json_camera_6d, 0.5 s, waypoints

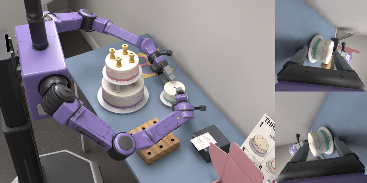R 196 35 2018, 0 -26 97, 14 96 25, 84. L 157 -50 2105, 52 83 -21, 15 -33 -93, 85. Base. Camera 1474, 1 -72 -69
{"right": {"position": [0.196, 0.035, 2.018], "rotation": [0.989, -0.139, -0.041, 0.145, 0.957, 0.252], "gripper": 0.084}, "left": {"position": [0.157, -0.050, 2.105], "rotation": [0.841, -0.450, 0.300, 0.155, -0.331, -0.931], "gripper": 0.085}, "base": [0.000, 0.000, 0.000]}

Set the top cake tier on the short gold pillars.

{"right": {"position": [0.193, 0.035, 2.029], "rotation": [0.989, -0.139, -0.043, 0.145, 0.957, 0.251], "gripper": 0.084}, "left": {"position": [0.160, -0.039, 2.105], "rotation": [0.840, -0.452, 0.300, 0.155, -0.330, -0.931], "gripper": 0.085}, "base": [0.000, 0.000, 0.000]}
